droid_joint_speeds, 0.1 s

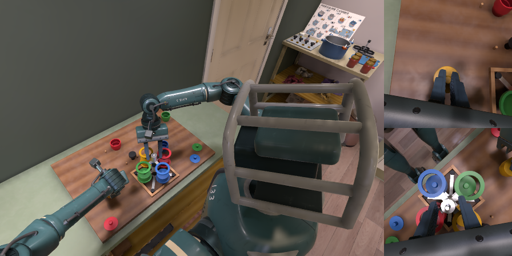R joints 98 18 -97 83 -62 84 -88, 434 -7 154, -30 18 -94, 50 87 1, 37. L joints 103 48 -119 121 55 -58 -104, 479 171 77, 50 -9 -86, -18 -98 -1, 10. Torso joints 432. Base. Camera 5 315 849, 44 -55 -71, -71 -70 9

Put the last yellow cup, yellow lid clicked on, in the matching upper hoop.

[0.16, 0.16, 0.10, 0.08, 0.12, 0.12, 0.21, 0.66, -0.14, -0.08, -0.04, -0.15, 0.01, 0.09, -0.05, 1.00, 0.001, 0.000, 0.000, 0.00]
